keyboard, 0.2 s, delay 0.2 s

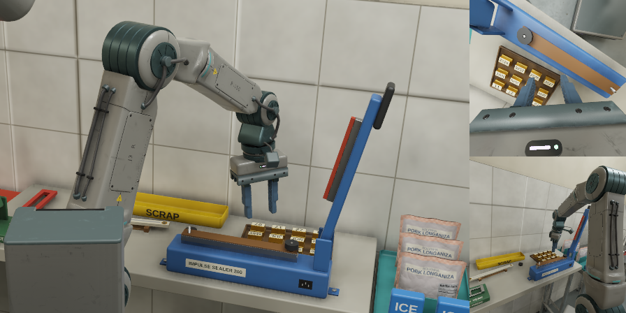R 85 617 1282, 10 100 0, -93 9 -36, 44. Base. Camera 1602, 2 36 93, 100 -5 0

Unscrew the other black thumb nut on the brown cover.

> d16 f4 s16 e1
